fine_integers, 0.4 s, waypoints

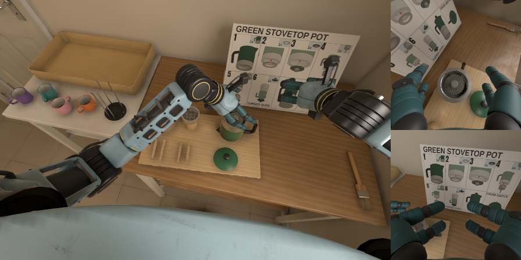R 517 -226 255, 81 14 -57, 18 -98 0, 32, tips 19 -24 109, 19 24 109, -19 24 109, -19 -24 109. L 473 -82 179, 28 -61 -74, -91 -42 0, 106, tips 18 61 131, 19 -61 131, -19 -61 131, -19 60 132. Base. Head 8 62. Camera 117 7 674, 46 7 -88, 14 -99 0
51731,-22642,25549,-27074,-2401,-14089,3209,1857,-2400,10924,1857,2429,10918,-1857,2385,10947,-1857,-2441,10871,47276,-8213,17937,22040,-14047,8544,10630,1835,6126,13104,1857,-6124,13130,-1857,-6126,13065,-1857,6045,13158,0,0,0,1397,10816

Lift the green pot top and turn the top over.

51734,-22642,25542,-27081,-2403,-14093,3237,1857,-2395,10929,1857,2427,10927,-1857,2363,10936,-1857,-2433,10835,46837,-7284,16916,23651,-11582,9707,10580,1839,6121,13108,1857,-6032,13129,-1857,-6198,13066,-1857,6080,13148,0,-1,1,1397,10812
